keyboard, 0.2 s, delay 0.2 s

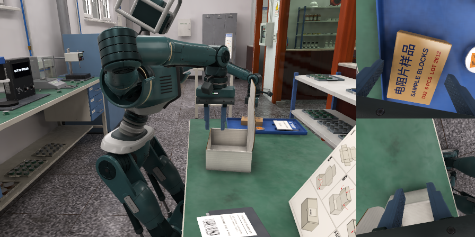R 108 268 785, 0 100 0, -98 0 18, 36. L 395 438 1405, -1 100 -1, -29 -1 -96, 98. Base. Camera 478, -1 30 96, 100 2 0

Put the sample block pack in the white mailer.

L> x40
